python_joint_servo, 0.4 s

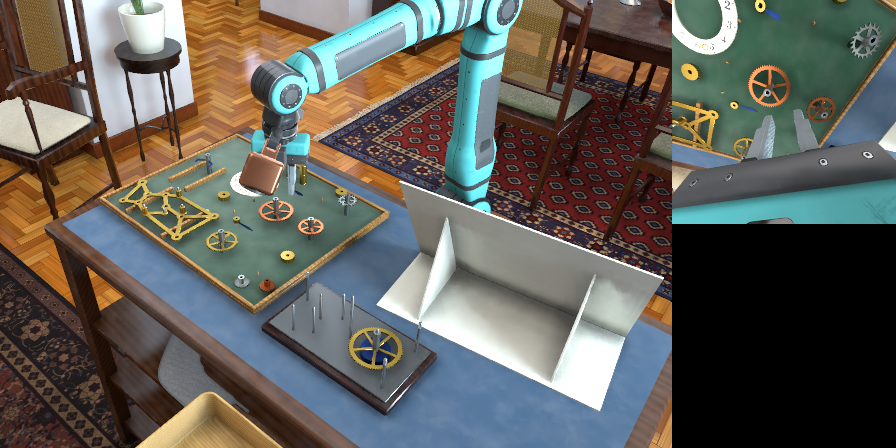R joints 20 0 103 1 77 -50, 614 -202 116, 1 1 -100, -49 87 1, 28. Base. Camera 1415 454 820, -66 -43 -61, -56 83 3
arm.servo_j([0.354, -0.008, 1.794, 0.012, 1.350, -0.865])
arm.gripper.move(0.028)
base.move(0.000, 0.000, 0.000)

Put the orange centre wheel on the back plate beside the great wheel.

arm.servo_j([0.410, -0.009, 1.834, 0.004, 1.311, -0.888])
